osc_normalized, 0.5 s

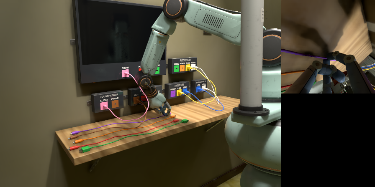R 463 53 811, 3 -58 -82, 5 -82 58, 14, tips 0 28 102, 8 0 142, -8 -1 142. Base. Camera -368 763 1171, 81 -54 -22, -56 -83 -1

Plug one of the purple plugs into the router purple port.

[-0.007, -0.084, 0.231, -0.031, -0.001, -0.001, 0.78, 0.000, 0.000, 0.000, 0.000, 0.000, 0.000, 0.000, 0.000, 0.000, 0.000, 0.000, 0.000]
